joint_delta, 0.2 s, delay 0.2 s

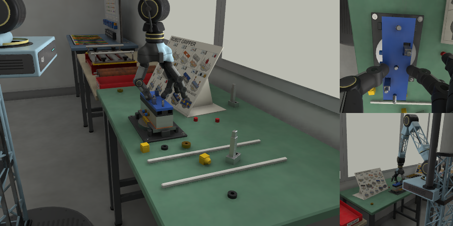R joints -3 28 -15 132 21 22 -38, 527 -78 126, 1 1 -100, 99 15 1, 33, tips 0 -26 175, 30 95 176, 0 30 178, -30 95 176. Torso joints 605. Base. Camera 371 -1009 423, 20 91 -36, 98 -21 1

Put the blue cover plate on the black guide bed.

R499498498500498502501506t500493501i500525484m500501500r500525485 B500500500
